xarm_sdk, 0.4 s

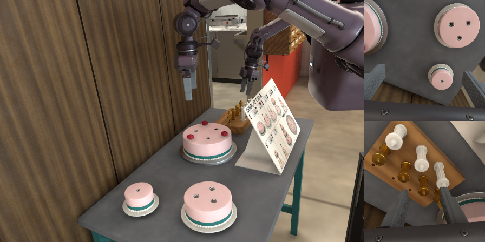R 319 -595 187, 23 12 -97, -48 88 0, 44. L 512 -7 399, 0 0 -100, 0 100 0, 110. Base. Camera 372 892 696, 18 -90 -40, -98 -16 -10
right.set_servo_cartesian([318.6, -594.6, 186.9, -180.0, 15.1, -151.5])
right.set_gripper_position(341)
left.set_servo_cartesian([512.0, -7.3, 399.5, 179.9, -0.1, 180.0])
left.set_gripper_position(850)
base.move(0.0, 0.0, 0.0)

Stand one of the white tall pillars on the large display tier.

right.set_servo_cartesian([272.2, -660.4, 162.1, -179.8, 14.7, -154.4])
left.set_servo_cartesian([512.1, -7.5, 399.5, 179.9, -0.1, 180.0])
base.move(-0.1, 0.0, 0.0)
